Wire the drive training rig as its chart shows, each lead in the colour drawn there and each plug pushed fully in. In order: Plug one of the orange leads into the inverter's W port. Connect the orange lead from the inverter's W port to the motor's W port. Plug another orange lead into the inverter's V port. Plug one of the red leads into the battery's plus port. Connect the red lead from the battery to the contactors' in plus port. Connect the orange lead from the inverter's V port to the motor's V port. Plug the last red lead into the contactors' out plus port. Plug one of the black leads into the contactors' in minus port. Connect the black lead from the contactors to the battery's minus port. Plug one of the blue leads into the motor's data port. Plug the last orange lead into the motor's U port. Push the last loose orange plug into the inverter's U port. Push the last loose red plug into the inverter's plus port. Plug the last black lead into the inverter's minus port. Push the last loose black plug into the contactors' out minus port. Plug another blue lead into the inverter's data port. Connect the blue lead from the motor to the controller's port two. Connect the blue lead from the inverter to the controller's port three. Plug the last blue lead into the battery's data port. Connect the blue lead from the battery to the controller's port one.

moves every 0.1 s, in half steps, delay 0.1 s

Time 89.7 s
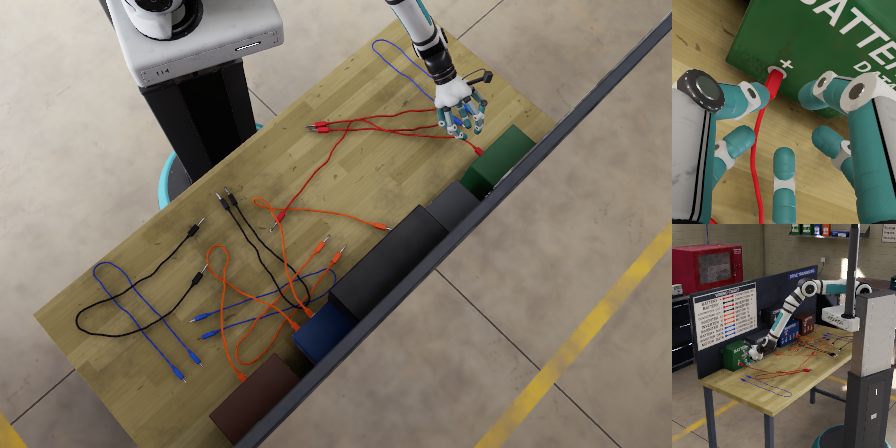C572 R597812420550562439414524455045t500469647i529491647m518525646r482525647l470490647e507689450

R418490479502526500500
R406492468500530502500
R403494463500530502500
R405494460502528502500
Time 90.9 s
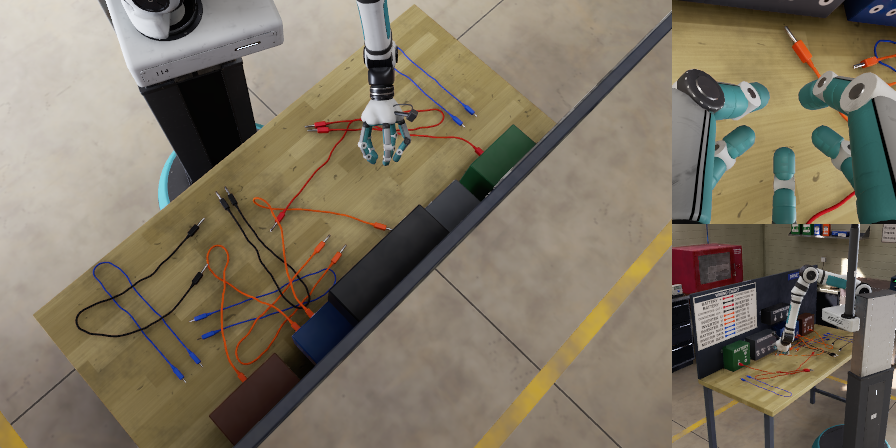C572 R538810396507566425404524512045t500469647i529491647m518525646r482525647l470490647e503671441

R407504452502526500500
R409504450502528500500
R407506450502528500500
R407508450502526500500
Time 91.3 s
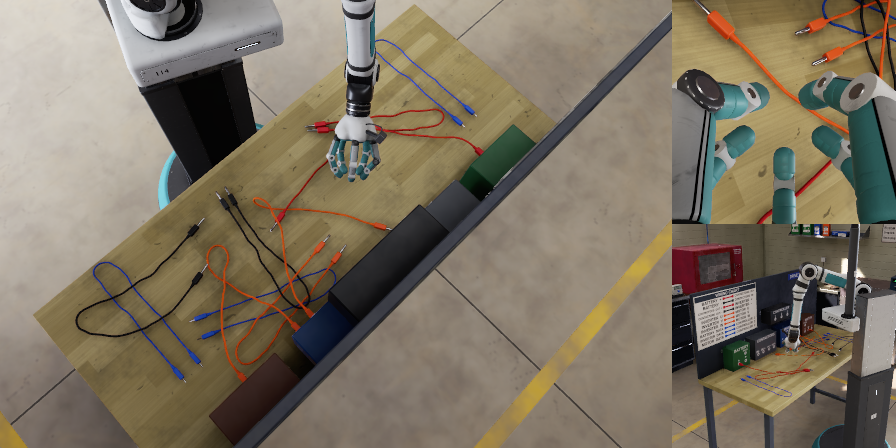C572 R517811385491567427408523532045t500469647i529491647m518525646r482525647l470490647e502669432

R409508452502526500500
R409510452502528500500
R411514451502530500500
R416518453502530500500
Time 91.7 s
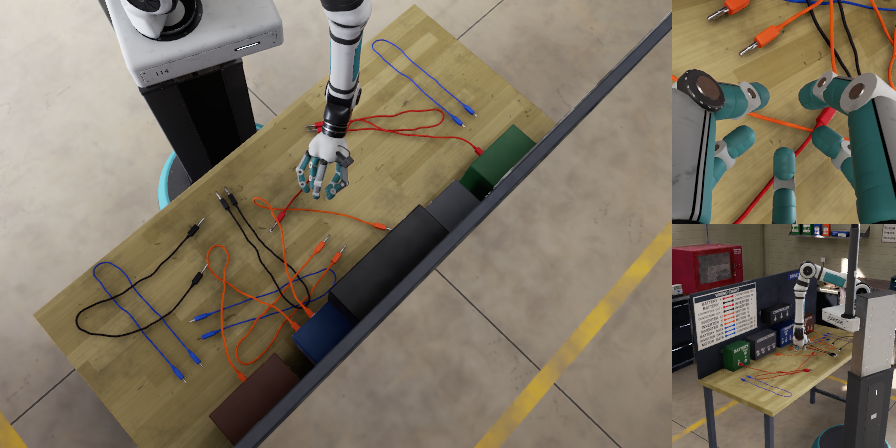C572 R497813374477569431417523551045t500469647i529491647m518525646r482525647l470490647e500669419

R425522459502528500500
R440522467502526500500
R460522478502520500500
R478520489500514500500
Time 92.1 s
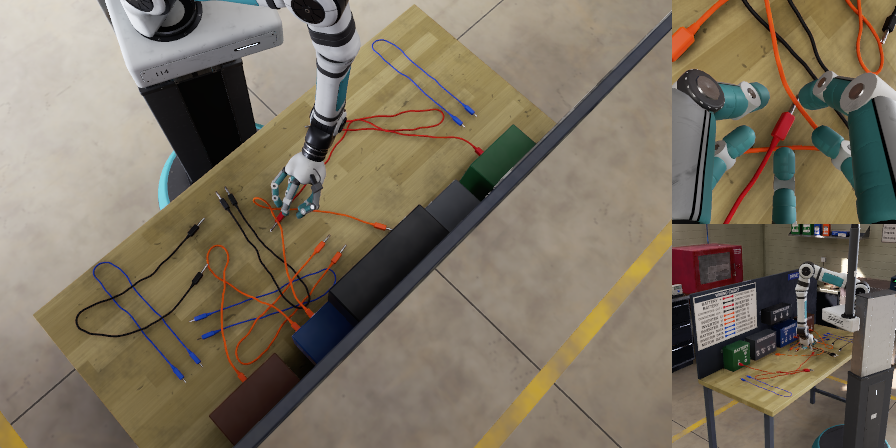C572 R480818365463570439430522568045t500469647i529491647m518525646r482525647l470490647e497672406

R491512497500508500500
hold
R498498500
hold
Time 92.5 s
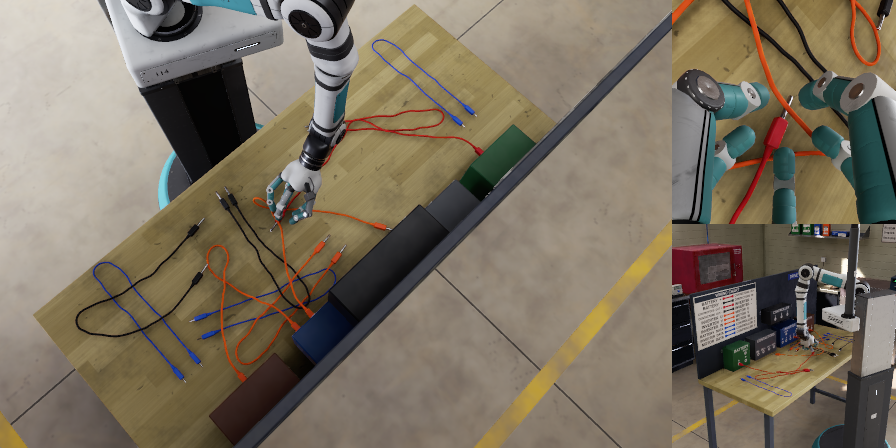C572 R478821363459571442435521573045t500469647i529491647m518525646r482525647l470490647e497675402

R496500501
R486506502500502498500
R476516504
R474524504500502500500
R479530505500502500500
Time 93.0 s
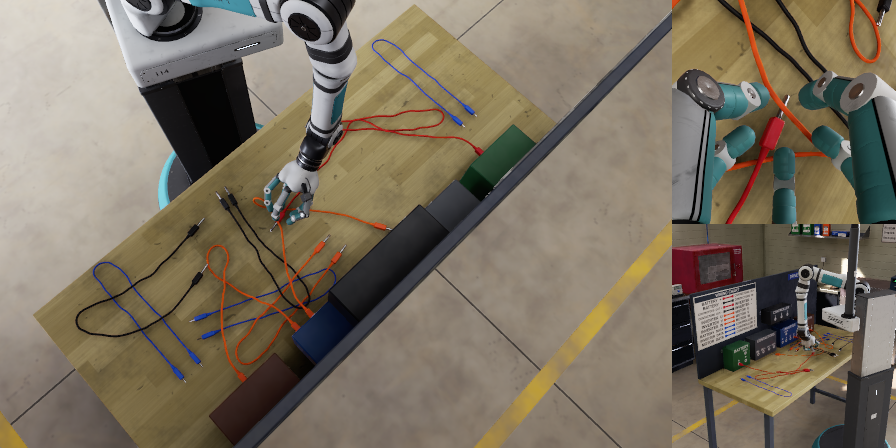C572 R475823363459571443436522573045t500469647i529491647m518525646r482525647l470490647e497677401

R488528504
R494522501
R496516501
R498512500
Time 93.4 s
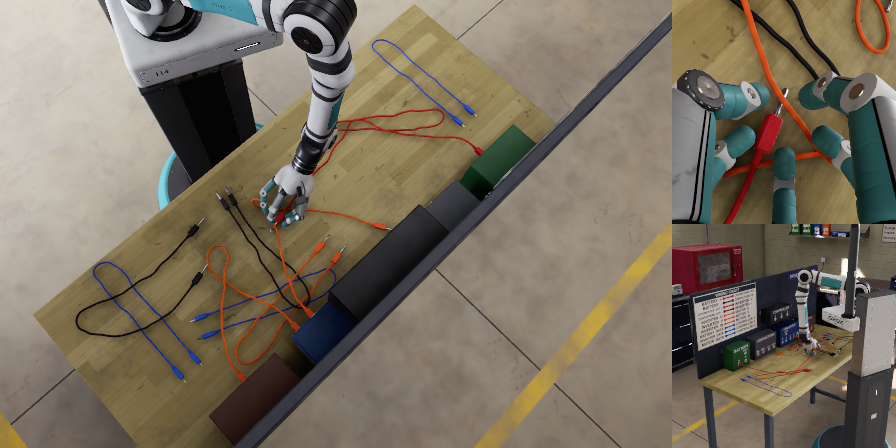C572 R473829364458571443436522574045t500469647i529491647m518524646r482525647l470490647e498683400

hold
R496504501
Rt500502500i498500500m499499501r498499501l500501501
Rt500505500i495502500m497497500r500496501l503502501
Rt500508500i492503500m495494500r502494501l506503501
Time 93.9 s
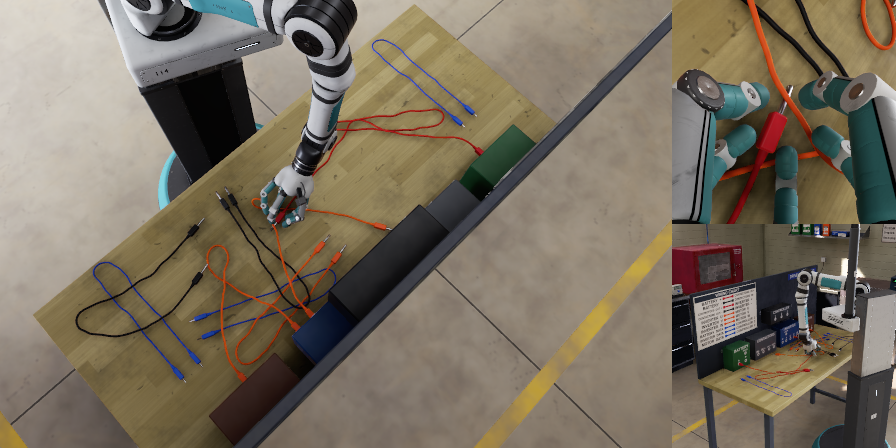C572 R473831364458571443436522574043t500470647i529491647m518524646r485524646l472490646e498685400

Rt500510500i490503500m494492500r503492501l509504500
Rt500511500i489503500m493491500r504491501l510504500
Rt500511500i488504500m493490500r505490500l509504500
R498498500t500503498i494502497m497495497r502494497l506503497
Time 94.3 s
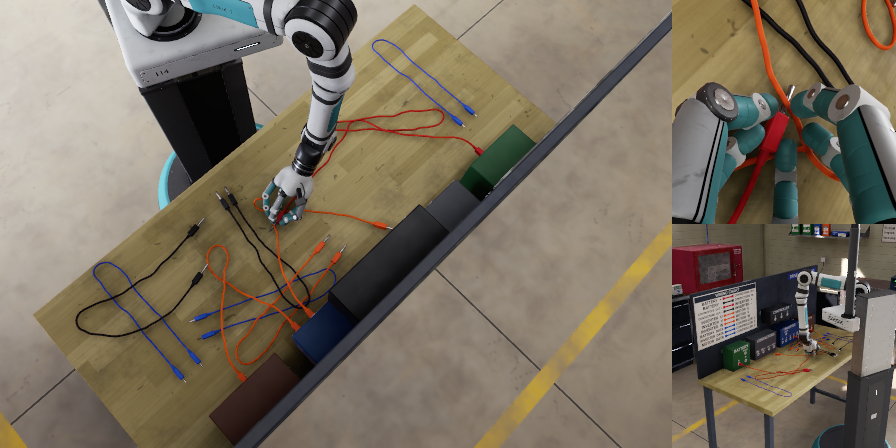C572 R472831364458571443436522574024t500481647i519494647m512517647r489517647l479492648e498685400

Rt500511494i484505491m490487491r509484490l518508490
Rt500518489i476508482m484479482r515475481l529513480
Rt500521487i473509479m481476478r517471476l533516475
Rl529517477
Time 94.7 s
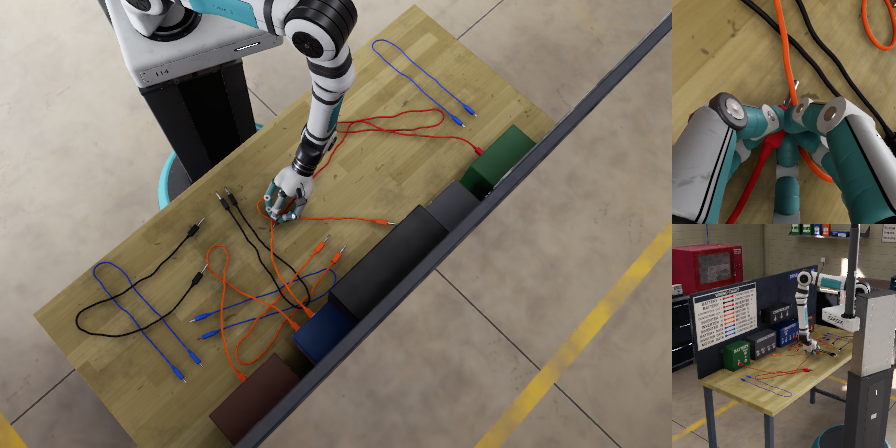C572 R473831364458571443436522574007t500491643i508498643m509509645r495513645l487489646e498685400

Ri477506482r515473478
hold
Ri479505483r515473477
hold
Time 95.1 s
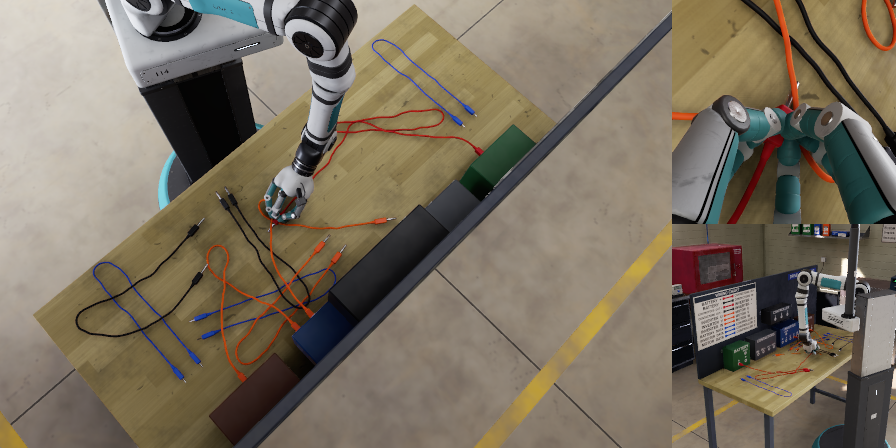C572 R473831364458571443436522574007t500492643i505500642m510509645r496512646l488490646e498685400

hold
hold
R498488500
R498474500498498500500
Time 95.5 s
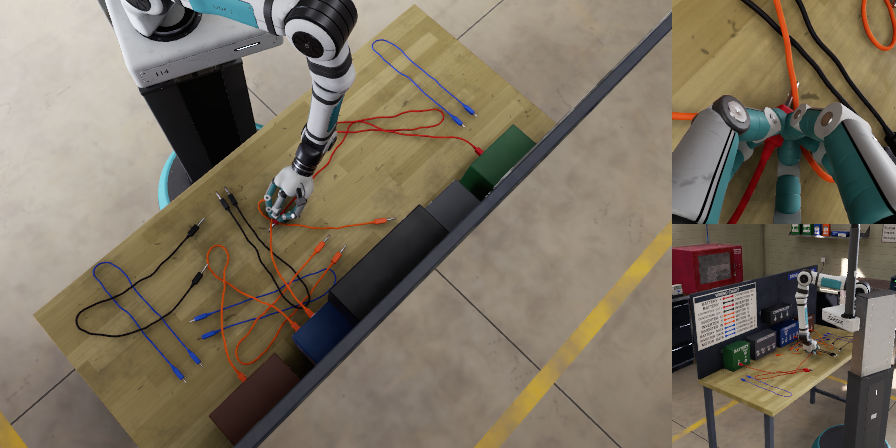C572 R473831364458571443436522574007t500492643i505500642m510509645r496512646l488490646e498685400

R499462496498494500500
R502452489500492500500
R508444476500488500500
R516440461498482500500
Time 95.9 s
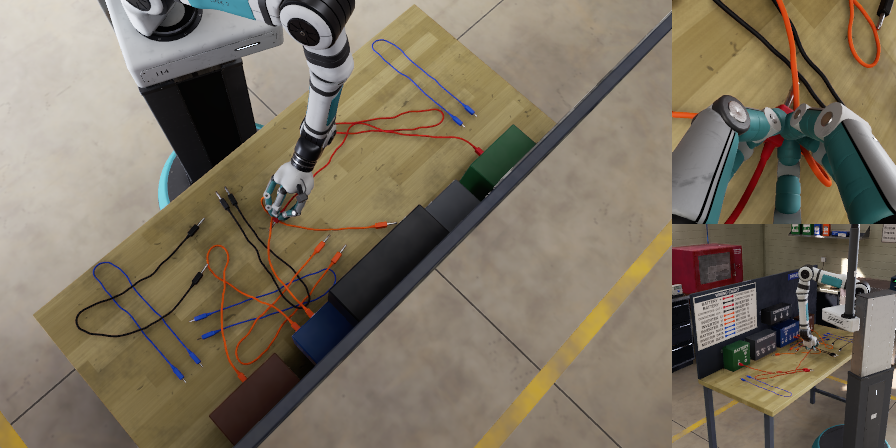C572 R474822362461570441432522570007t500492643i505500642m510509645r496512646l488490646e496678400

R528448445498476500500
R540462433498472500500
R547478428496472501500t500514490i482504485m482479481r513475480l525516480
R551490427496470501500t500510494i487503491m485483487r510480486l520514486
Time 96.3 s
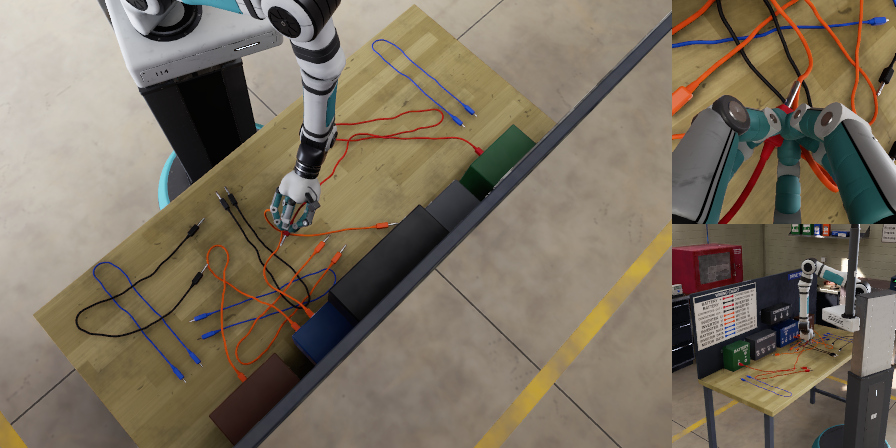C572 R481812349473570434420522556007t500492643i505500642m510509645r496512646l488490646e490668396

R556498434496468501500t500512493i485503489m484482485r511478484l521515484
R560504446496466501500
R565506461496466501500t500514491i482504486m483480482r512476481l525516481
R568504479496466499500t500516489i480505484m481477479r514474478l527517478
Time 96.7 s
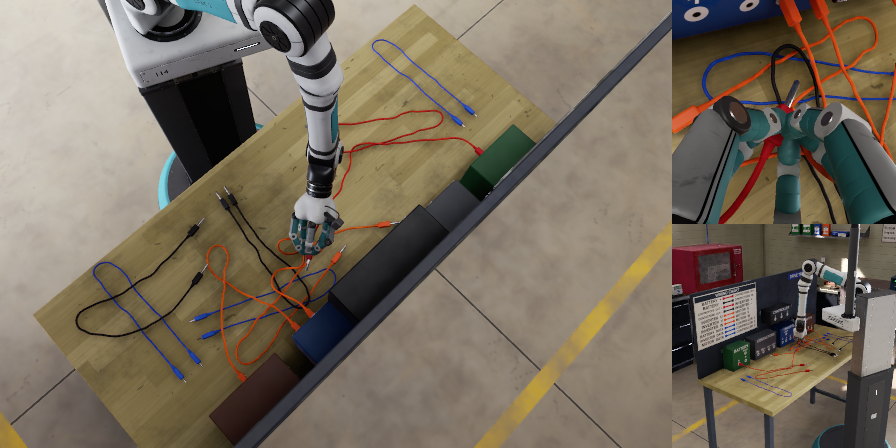C572 R495813335489568427409522535007t500492644i505500642m509509645r496513646l488490646e488669391

R567500502498464498500t500515490i481504486m482479481r513475480l525516480
R568496522498464498500t500516489i480505484m481478479r514474478l527517478
R567490540498466498500t500517488i479505482m480476477r515473476l528517476
R563488555498468498500t500512493i485503489m484482485r511478484l522515484
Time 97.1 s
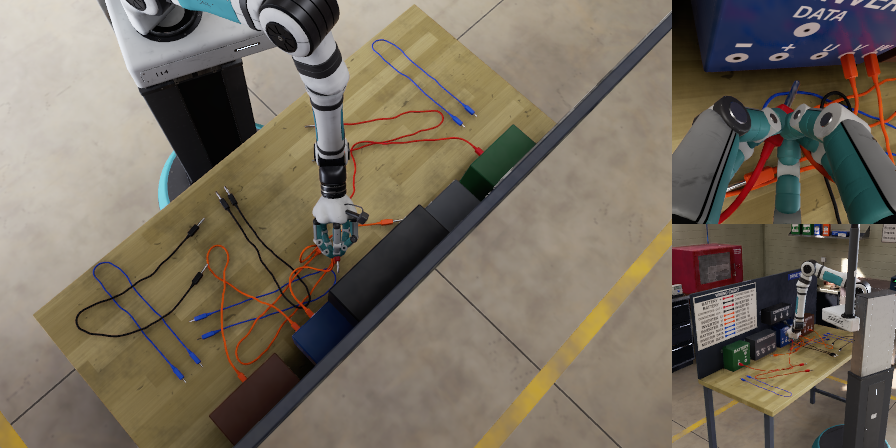C572 R512813336509566425403523509007t500492644i505500642m509509645r496512646l488490646e489671392

R561488565498470498500t500511493i487503490m485483486r510479485l520514485
R560488572498470498500
R558488574498472498500
R557492576498472498500
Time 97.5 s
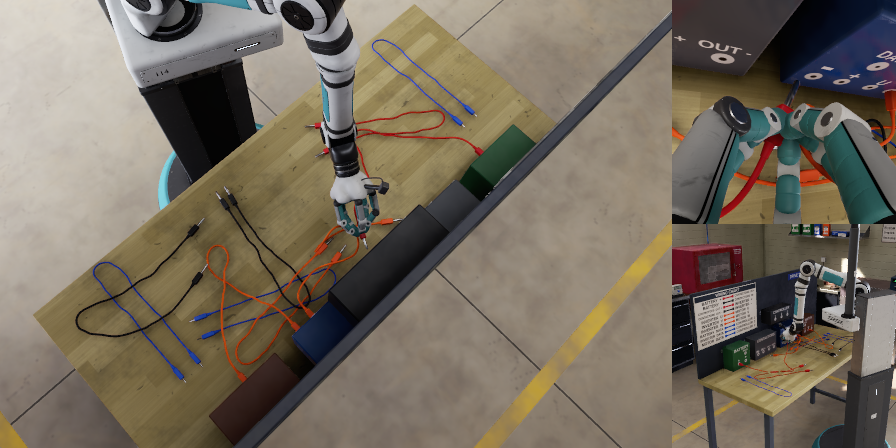C572 R526811351526565428404524486007t500492644i505500642m509510646r496513646l488490646e494670401

R557498578498472498500
R559504576498472498500i486503490
R560514572498472498500
R559526564500474498500
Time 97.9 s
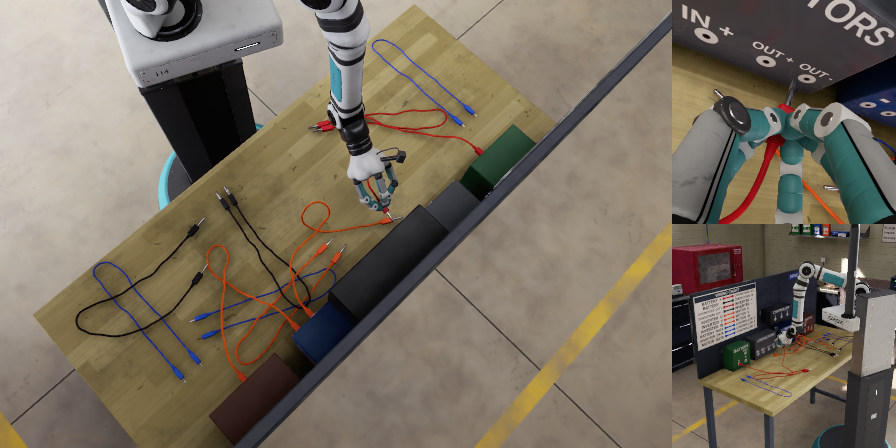C572 R541811367541563434409524466007t500492644i505500642m509510646r499513645l489490646e499670412

R553540540500476498500t500512492i485503489m484482484r508478484l521514484
R543548517500480498500
R529544502500486498500t500514491i482504487m483479482r510476482l524515481
R517534493500492500500t500516489i480505484m481477479r511474479l526516478
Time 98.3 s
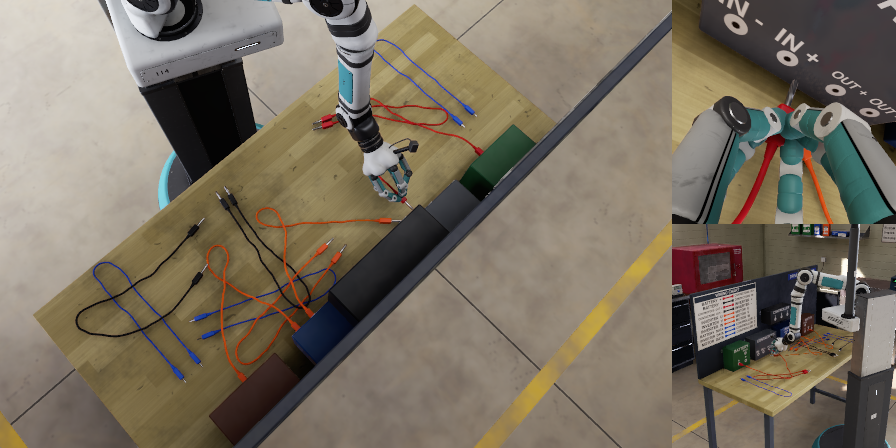C572 R552820375552562441416524452007t500492644i505500642m509509646r499513645l489490646e503680417

R507518495500496500500t500515490i481504485m482479480r510475481l524516480
Rt500511493i486503490m485483485r507479486l519514485
hold
hold
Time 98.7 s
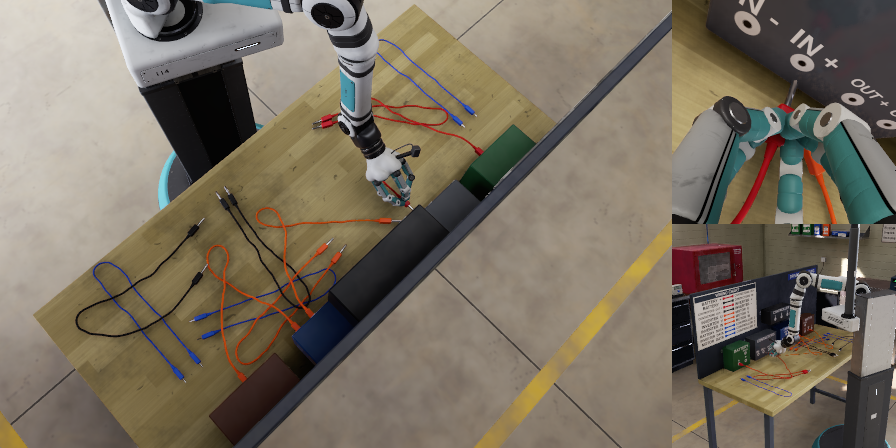C572 R554824374553562442417524449007t500492644i505500642m509509646r499513645l489490646e504685415

R506498497497502496500
R513498492495504495500
R513498492497504496500
R509498493
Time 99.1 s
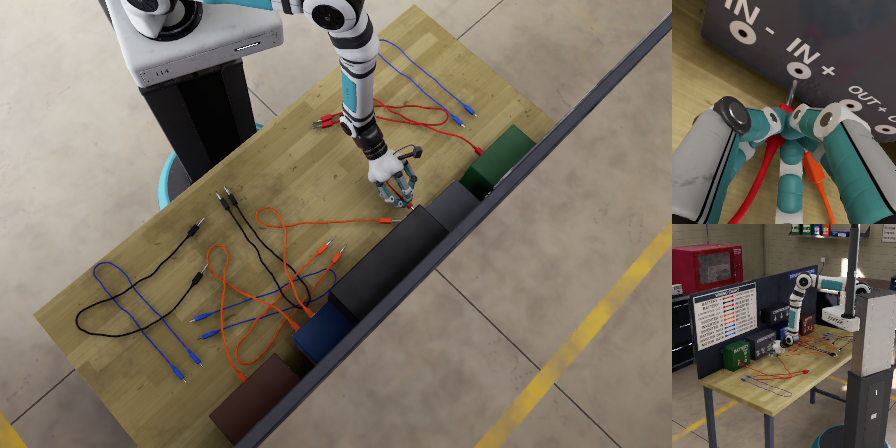C572 R556824373553560440417525451007t500492644i505500642m509509646r499513645l489490646e504686415

R505498491
R505496493
R503496495
R503498495
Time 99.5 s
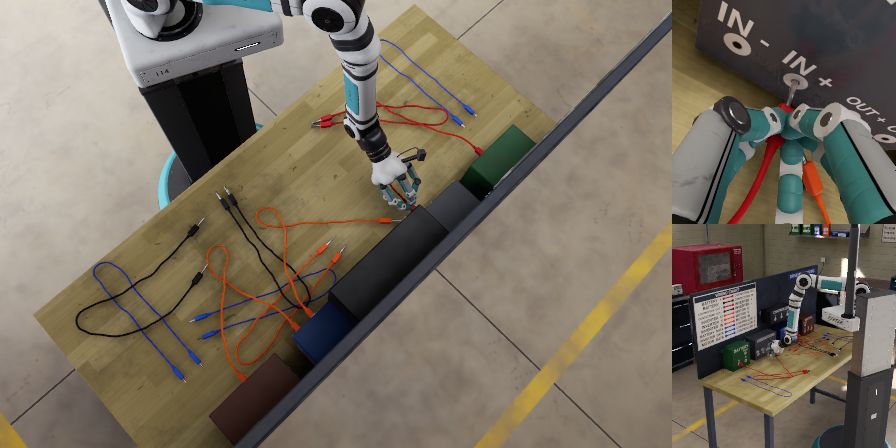C572 R558824371553560440417525451007t500492644i505500642m509509646r499513645l489490646e504687415

hold
hold
hold
R503496495
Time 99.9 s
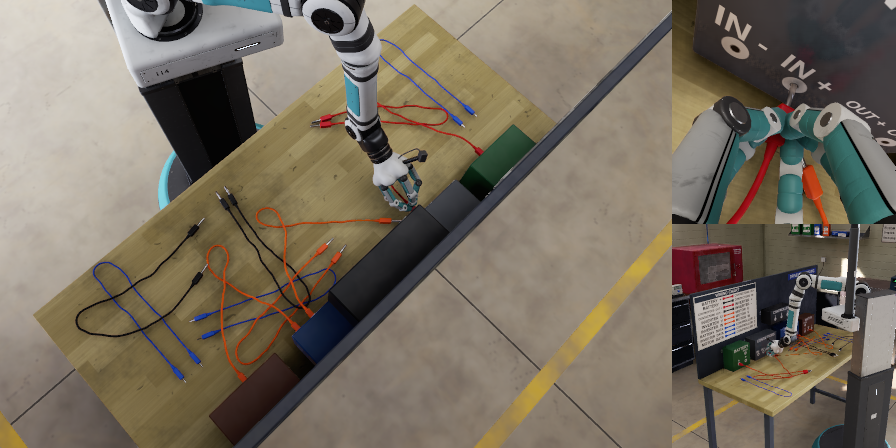C572 R559824371553560440417525451007t500492644i505500642m509509646r499513645l489490646e504687414

R508496489
R510498486
R512498486
R514496486t500513491i484504487m484481482r509477483l522515482
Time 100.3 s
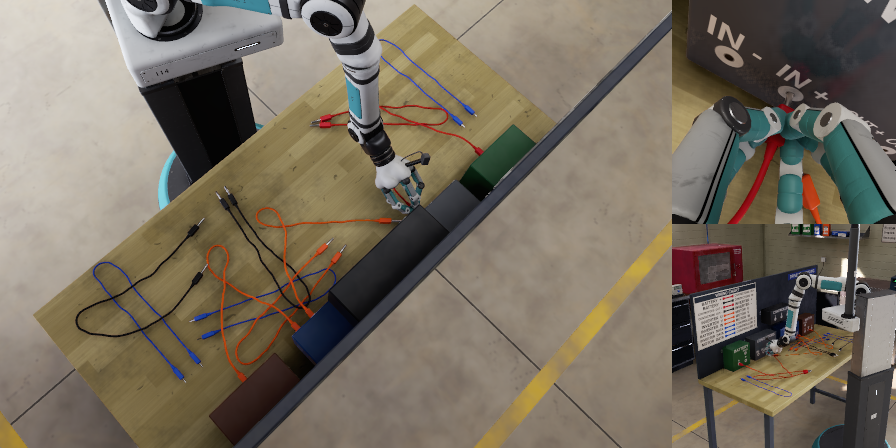C572 R561824368553560440417525451007t500492644i505500642m509509646r498513645l489490646e504688413

R514496486t500515490i481505485m482478480r511475481l525516480
R518496483498500498500t500517488i479505482m480476477r512472477l527517477
R517496481
R514494486
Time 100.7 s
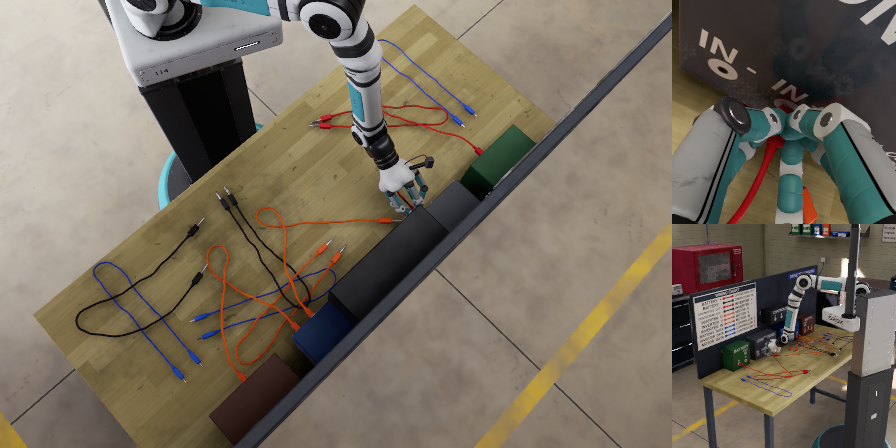C572 R563824366553560440417524451006t500492644i504500642m509509646r499513645l490490646e503689412

R510494488
hold
hold
R505494493t500509494i489503492m490487490r507485490l515509490
R502494498t500499500i499500500m500499500r500499500l501500500
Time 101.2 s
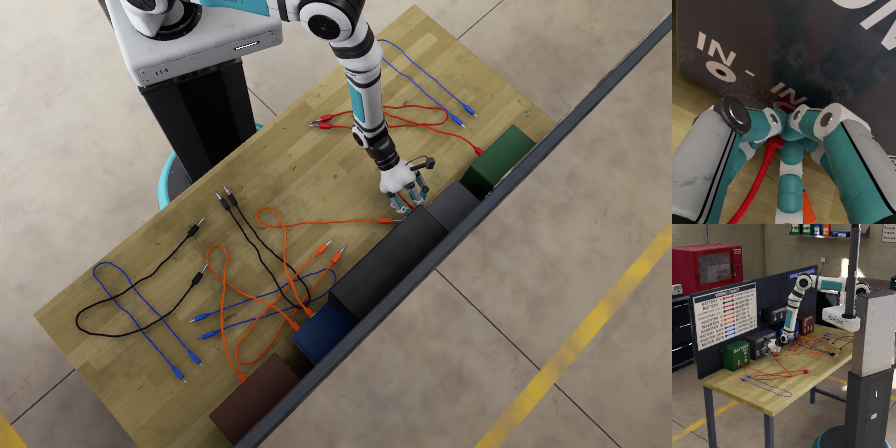C572 R563825366553560440417524451006t500492644i504500641m509509646r498513645l490490646e503689412

R500494500i501500500m500501500r499500500l499500500
R498494502r500500499
R493494507t500500499i500499499m499499499r500500499l500501499
R488492512i500499499m499499498r500500499l500501499
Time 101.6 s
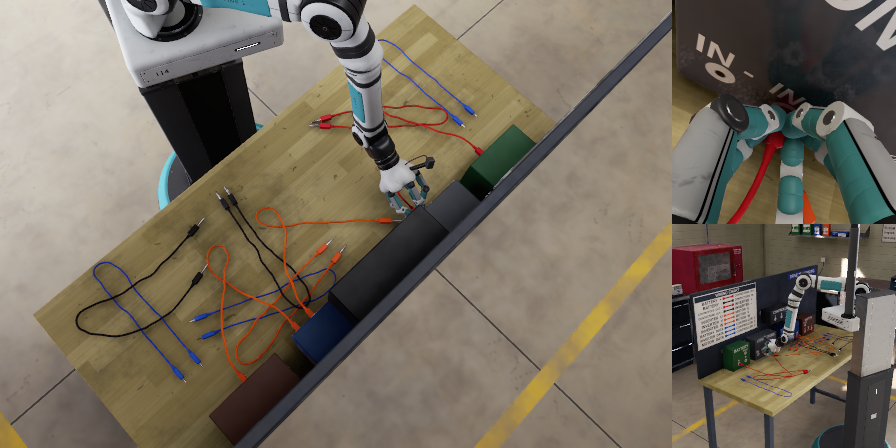C572 R563824366553559440417525451012t500490644i507500642m511512647r497515646l487489647e503688412

R482486517t500496500i504498500m501502499r497502499l497500499
R479480520t500490502i511495503m503506500r491505500l493501500
R475472524t500486502i516493504m504509500r488507501l490500500
R472462527t500485502i517493504m506511501r488508502l487501501
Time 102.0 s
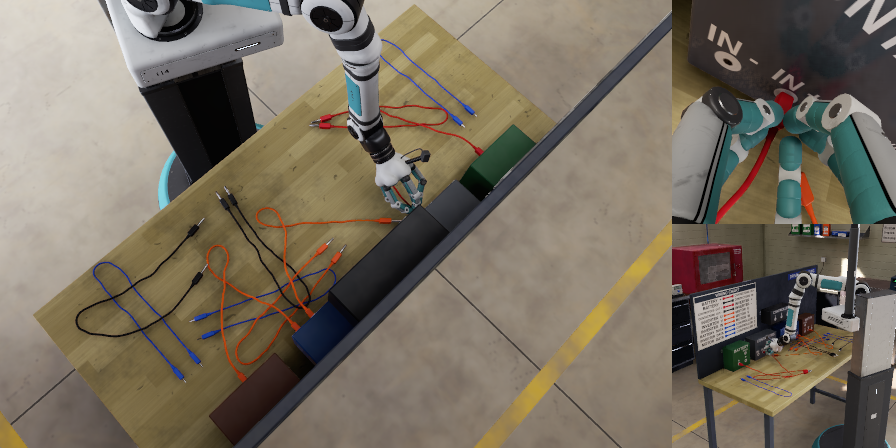C572 R559821370553559440417525451022t500483645i513497643m513515646r492518645l482489646e503685414

R472458527t500489501i513495502m504508500
R475460522i508497501
R484476515m501502500l497500500
hold
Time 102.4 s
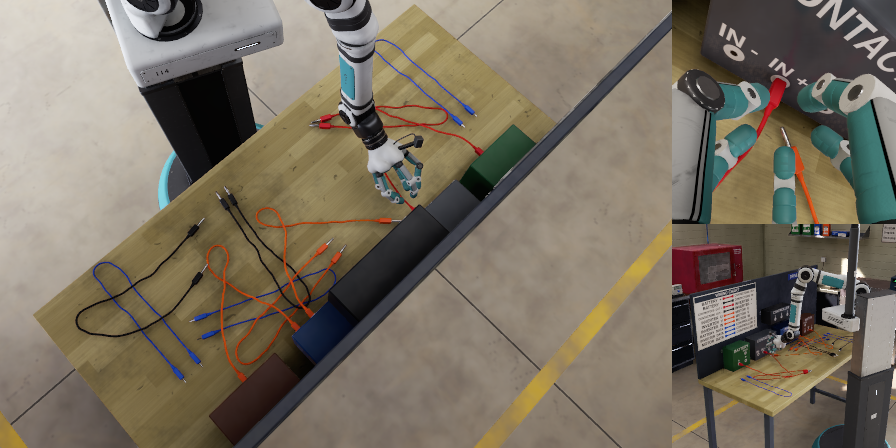C572 R554813375554559440417525451044t500470646i528491646m518524646r483525647l472490647e502676417

R498498500i501499500
hold
hold
R492496503500496500500
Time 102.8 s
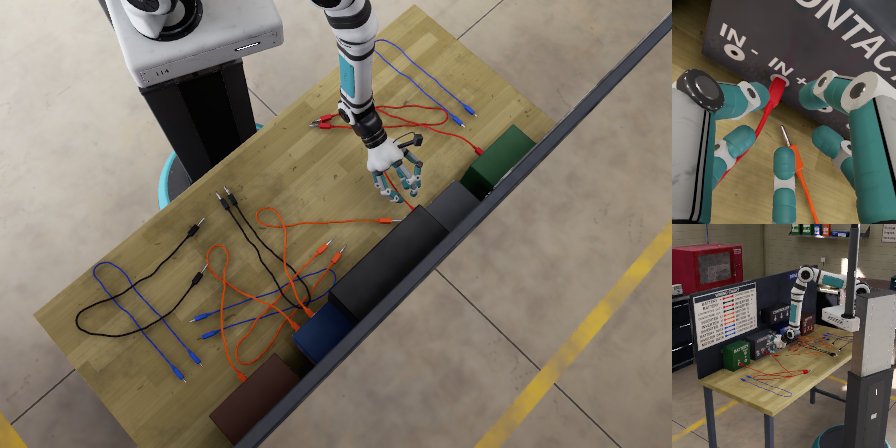C572 R554813375553559440417525451045t500469646i529490646m518525647r482525647l471490647e502675418

R487494506502490502500
R480494503502482502500
R479496497503478504500
R476500492505474503500
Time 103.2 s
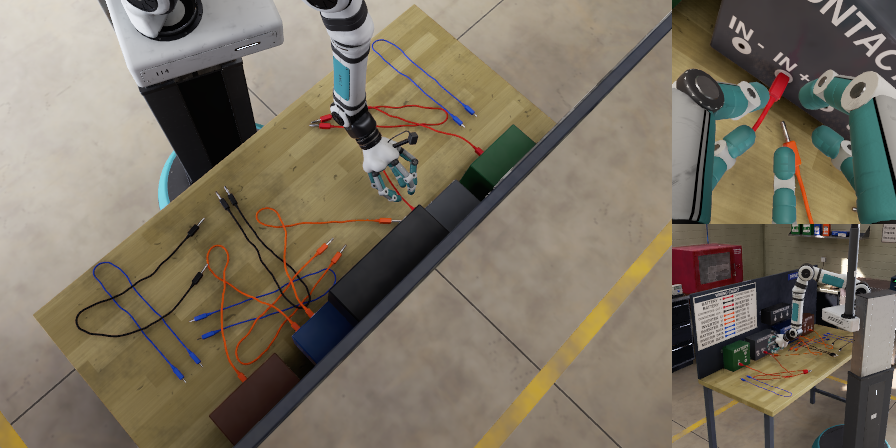C572 R551812376558561446422524443045t500469646i529490646m518525647r482525647l471490647e501673415

R476502488505472503500
R477504483505470505500
R479506481503470506500
R480510479503470506500
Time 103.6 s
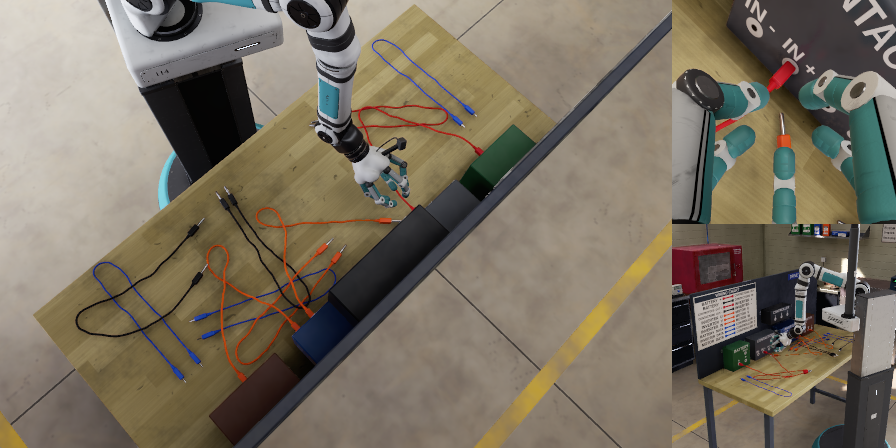C572 R547813373566565461435524428045t500469646i529490646m518525647r482525647l471490647e496672404

R480514479503468506500
R482514478503468506500
R485516480503470506500
R487516482503474504500
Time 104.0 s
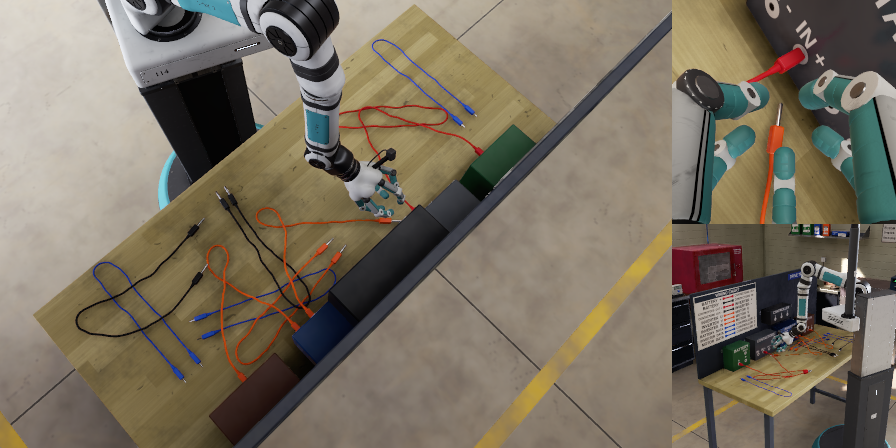C572 R544817369570568478452522415045t500469646i529490646m518525647r482525647l471490647e489673391

R488518486503476504500
R491518491501482504500
R495514495500486502500
R498508500
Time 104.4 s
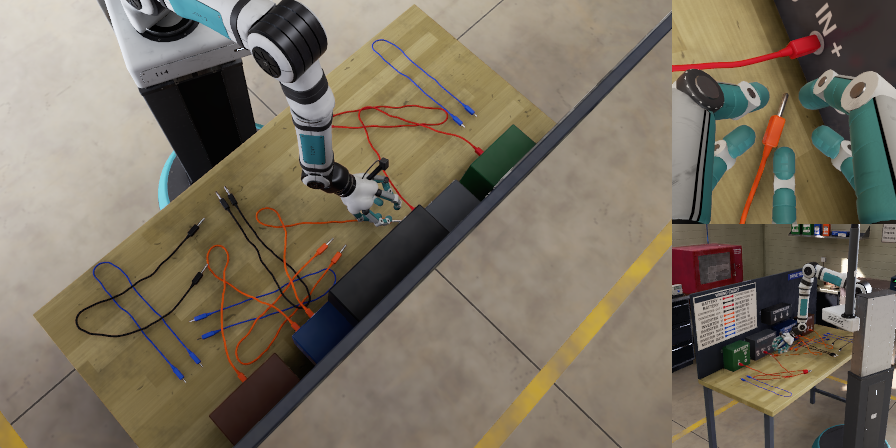C572 R542821366570570490466522409045t500469646i529490646m518525647r482525647l471490647e485676384

hold
R498496500
hold
hold
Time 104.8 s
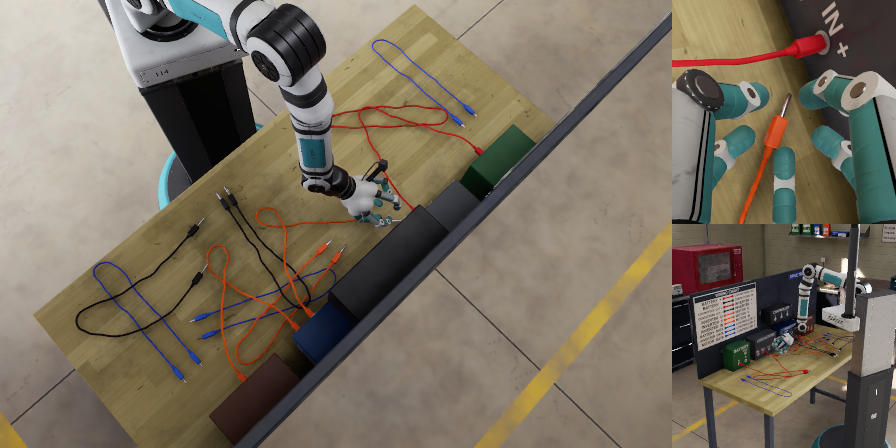C572 R542822366571570492467522408045t500469646i529490646m518525647r482525647l471490647e484677382

hold
R501506492500498500500
R505514483
R507520481498498502500
R504524485498496502500
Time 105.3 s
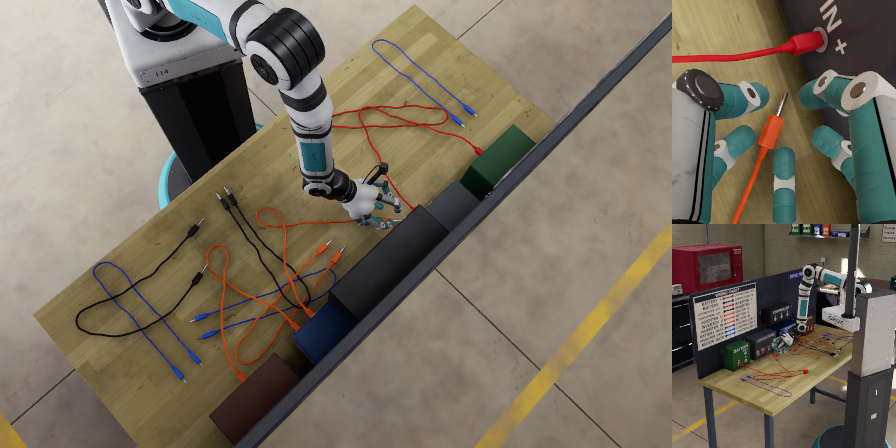C572 R543824364571571493468522408045t500469646i529490646m518525647r482525647l471490647e484679381

R501524494
R498522500
R498516500
R496512503
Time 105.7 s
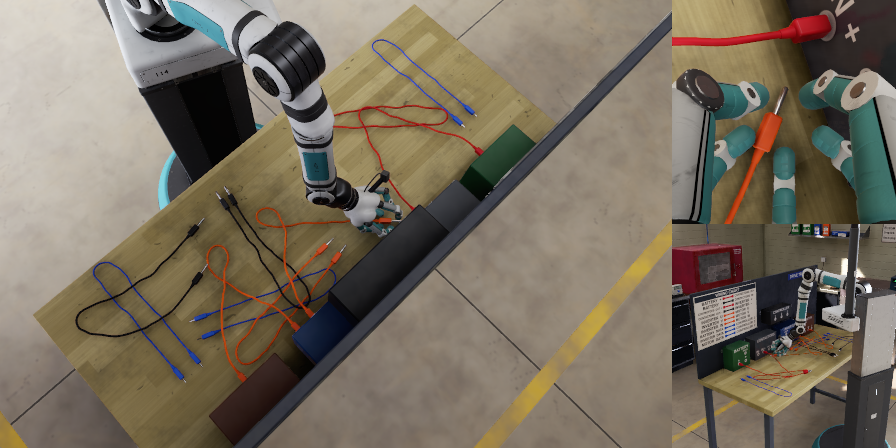C572 R544829362570571494470521407045t500469646i529490646m518525647r482525647l471490647e484685380

R498504500
Rr498501500
Rl498501500
Rt500501500i499500500m499499500r500499500l500502500
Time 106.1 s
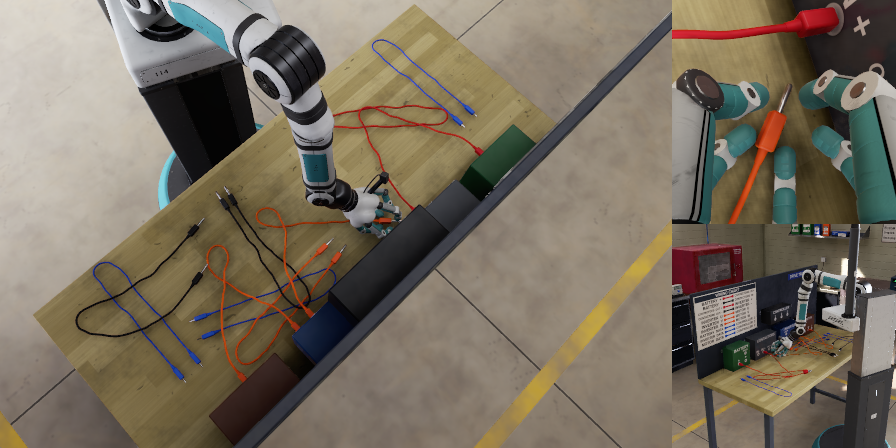C572 R544831362570571494470521407044t500469646i529490646m518525647r483524646l472489646e485686380

Rt500505500i496502500m497496500r502496500l503503500
Rt500508500i492503500m495493500r504493501l507504501
Rt500510500i490503500m494491500r506491501l509504501
R498498502500500498500t500511500i489503500m493490500r507490500l510504500
Rt500511500i489504500m493490499r500500499l500500499
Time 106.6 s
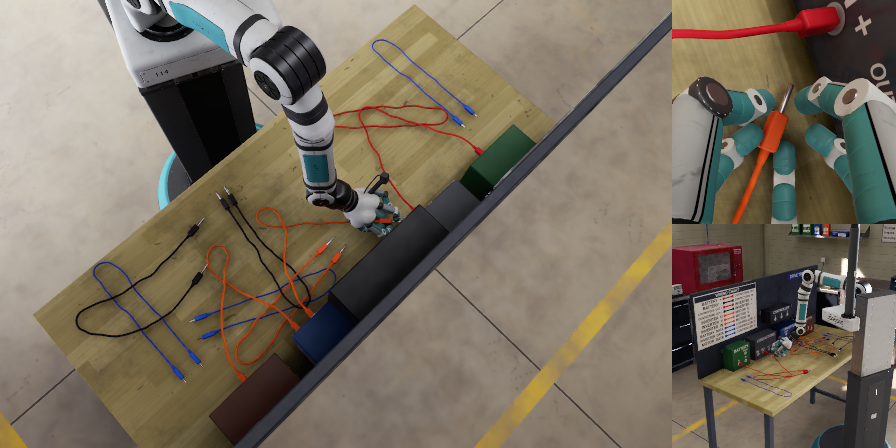C572 R544831362570571494470521407030t500477647i523493647m514519647r487519647l478492647e485687380

Rt500501499i498501498m498497498r502495497l504503497
Rt500505495i491503493m494492493r507487492l513506492
Rt500511490i482506485m489485485r514477484l524510485
Rt500517488i477507482m486481481r516473478l529512479
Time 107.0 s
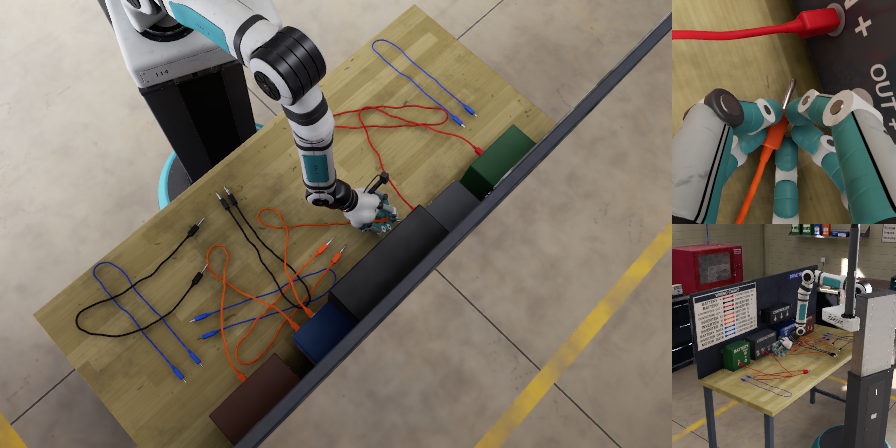C572 R544831362570571493470521407014t500485645i514496644m507510644r492516646l483492646e485687380

Rt500513491i482507486m488484485r512475480l524514481
Ri483506487r511477481
Rr511477482l523515482
hold
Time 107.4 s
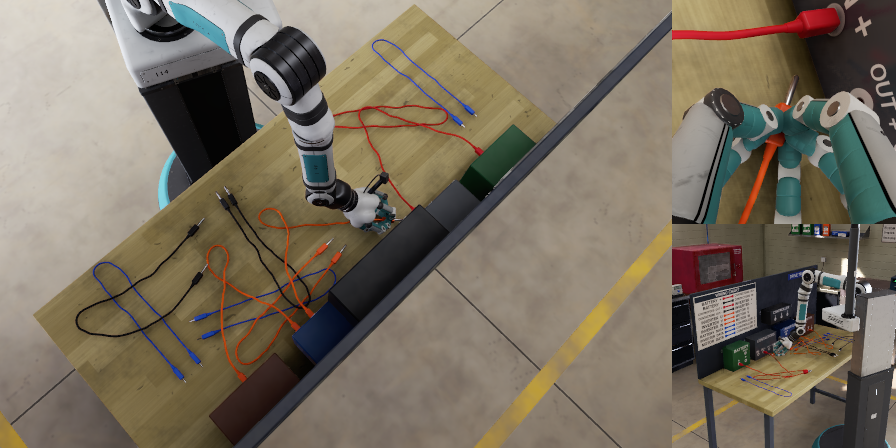C572 R544831362570571493470521407005t500490641i508497640m505507641r496513644l488490644e485687380

hold
R496488501
R494476501500502500500
R489462498500506500500
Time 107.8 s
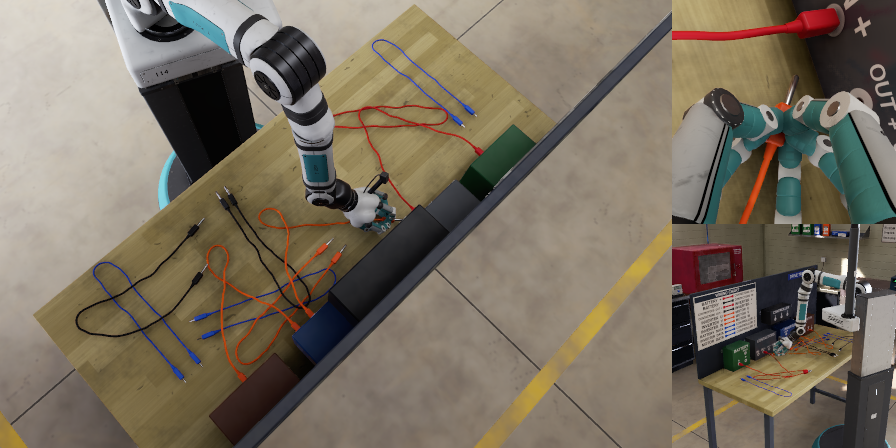C572 R544831362570571494470522407005t500490641i508496640m506507641r497513643l488490644e484686380

R483454497500508500500
R470448491502510500500
R455444487502512502500t500510493
R438444479502516502500
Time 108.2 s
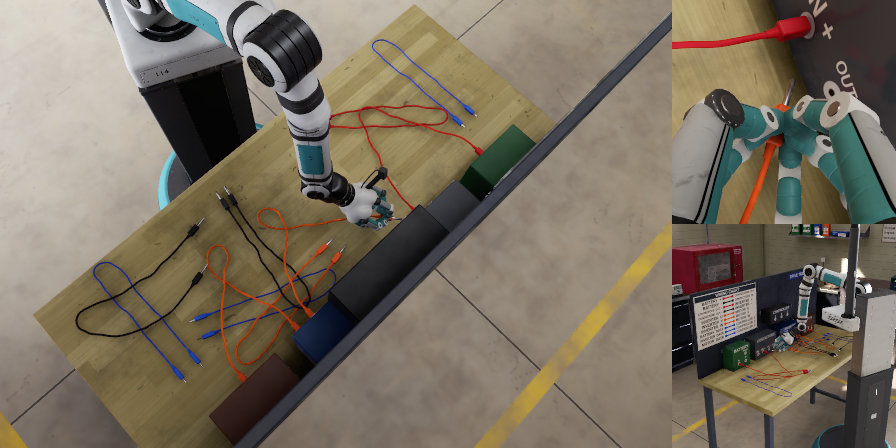C572 R540821361570571490464522409004t500490641i508497640m505506641r497513643l489490643e482677380

R425450475502520500500i484506488m489486487
R417458475502520500500
R415466473502520502500
R412474471502520502500
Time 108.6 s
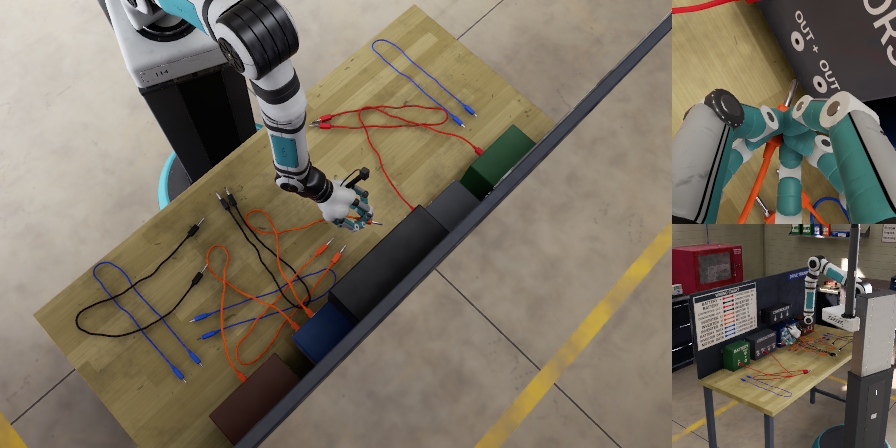C572 R525811355567572482452523415004t500490641i508496640m505506640r497513643l489490643e473665377

R410478472500522502500t500505497i491504494m493492493r506482488l514512489
R410482472500522502500t500499500i499502499m497498498r501489494l506509495
R412486471502522502500t500493503i508499504m501505503r495496500l497506500
R419490472502520500500t500493504i509499505m502506504r494497501l496505502
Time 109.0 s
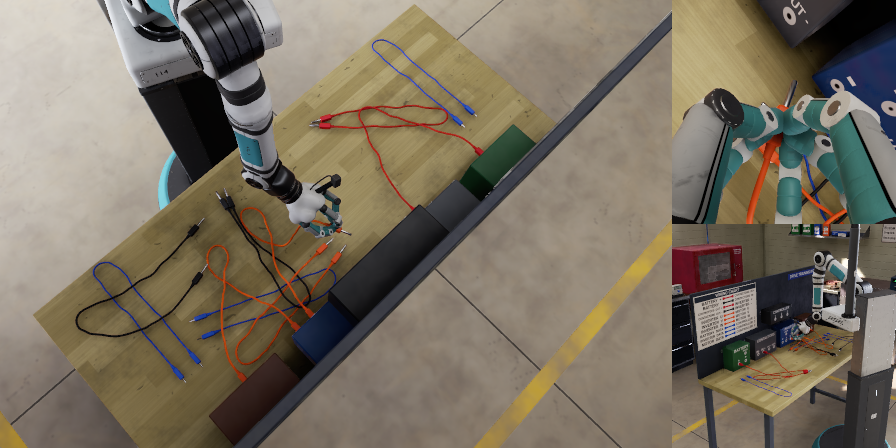C572 R505806349562573472439523424006t500489641i509496640m505506641r497514644l489491644e462659373

R432494478502518500500i507500503l498505500
R451496485502516502500t500501500i498501499m498499500r500491497l506506497
R468496491500514502500t500511493i484505490m490488490r509482488l519509487
R484498499500508500500t500519488i475508482m484480481r515475479l529513478
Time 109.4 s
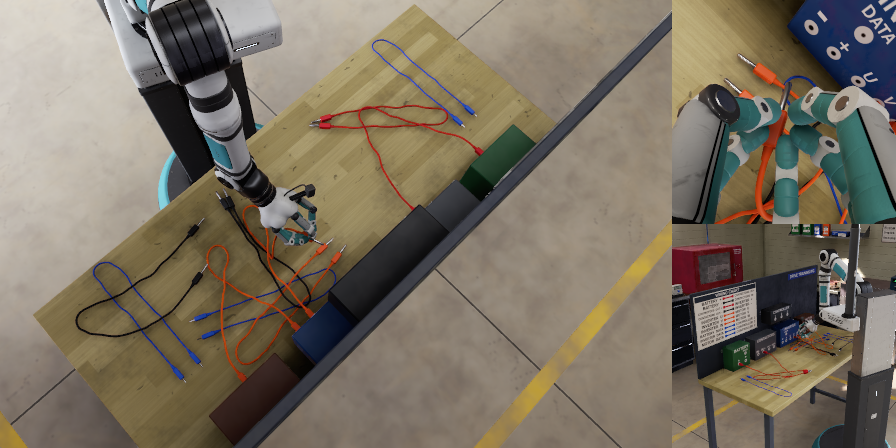C572 R491805343558574465429525434014t500483645i516496644m507510644r493514645l483492646e452657369

R494498501m486483483r512476480
Rt500506497i489505493m493493494r506480487l516512488
Rt500499501i498500499m503503503r498487494l507508495
Rt500493504i507497504m508510508r493495500l498505500
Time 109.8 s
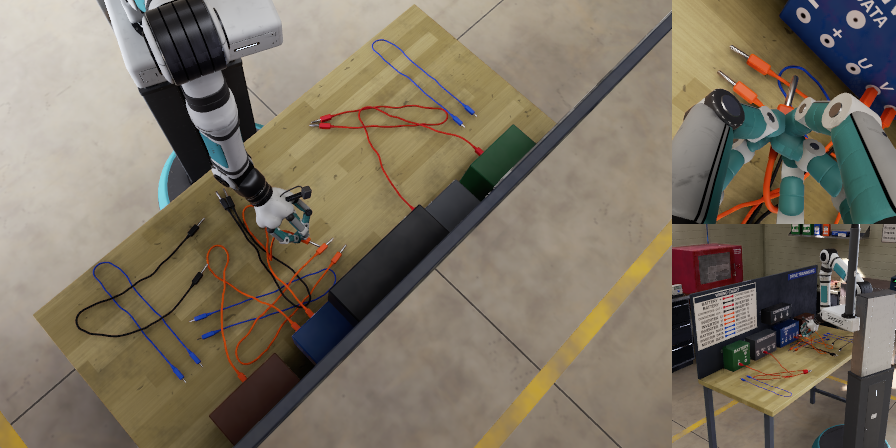C572 R489805343557574463426525437001t500491640i509499640m497501636r499514643l489492643e452656368

Rt500492504i508497504m510511509r492496501l496504501
Rm509511508
Rt500502499i497501498m501504502r501490495l506505496
Rt500512493i484505490m491490491r509481487l520509487 B500499500
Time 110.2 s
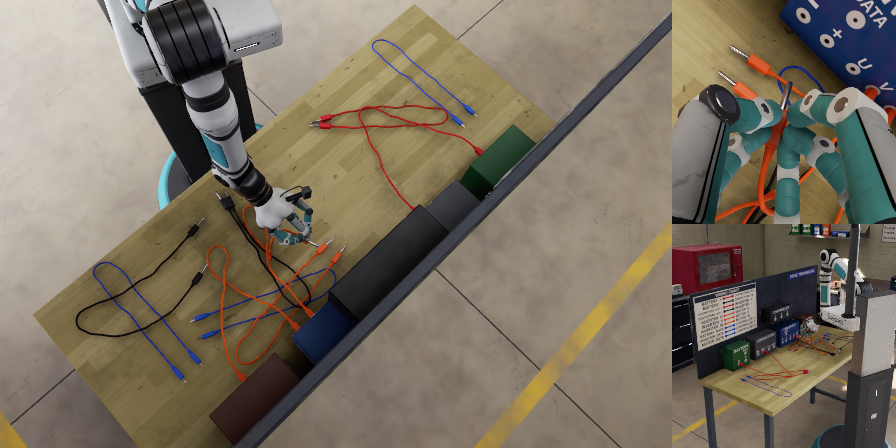C572 R489804342557574463427525437012t500483645i516496644m505508643r493515646l483493646e452656368

Rt500519488i475508482m485481482r514474479l529512478 B501498500
Rt500514491i480507485m486484484r512477481 B502498500
Rt500505497i489505492m492493493r506482488l517512487 B503497500
Rt500498501i497501498m500502501r501488494l507509494 B504496500
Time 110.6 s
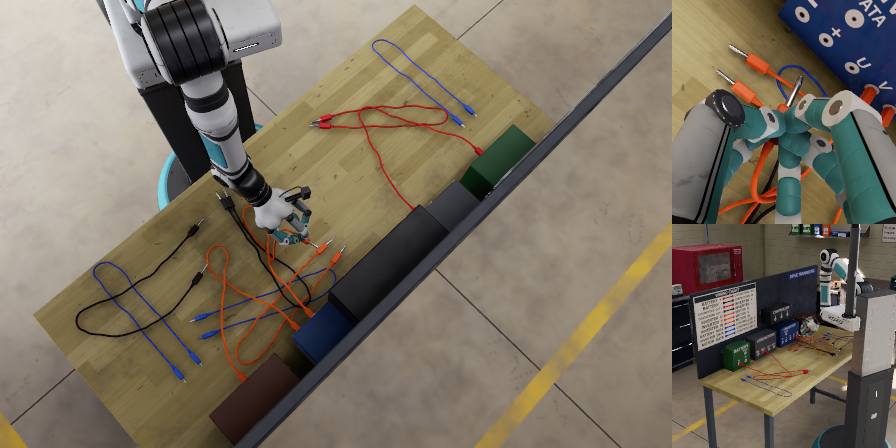C572 R488804342557574463427525437000t500492640i510497640m500502638r497513644l489491644e451656368

Rt500492504i506499503m505510506r495495499l499506499 B505495500
Rt500491505i507498504m506512507r494497501l496505501 B506495500
B506494500
Rt500505497i492502495m497499498r504487493l511507493 B506494500
